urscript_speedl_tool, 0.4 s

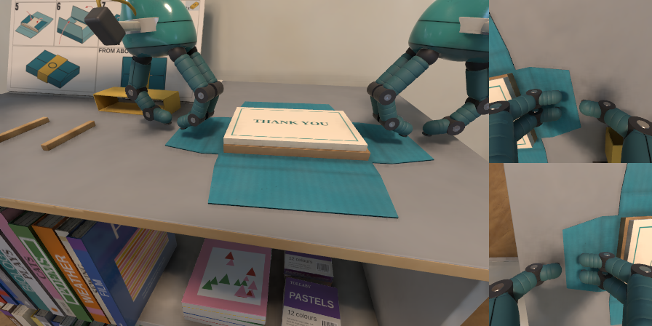R 210 123 270, -9 100 0, -99 -8 11, 20, tips 0 -19 129, 12 18 131, -12 18 131. L -89 123 298, 8 100 -4, -93 9 36, 20, tips 0 19 129, 12 -18 130, -12 -18 130. Base. Head 11 32. Camera 191, 0 52 85, 100 0 0

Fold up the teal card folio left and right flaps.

speedl(in_tool([0.000, -0.002, 0.024, 0.00, 0.00, 0.00]), a=5) # right
rq_move(216) # right
set_thumb([0.000, 0.000, 0.000]) # right
set_index([0.000, 0.000, 0.000]) # right
set_middle([0.000, 0.000, 0.000]) # right
speedl(in_tool([0.001, 0.003, 0.025, 0.00, 0.00, 0.00]), a=5) # left
rq_move(215) # left
set_thumb([0.000, 0.000, 0.000]) # left
set_index([0.000, 0.000, 0.000]) # left
set_middle([0.000, 0.000, 0.000]) # left
set_base([0.000, 0.000, 0.000])
set_head([0.00, 0.00])
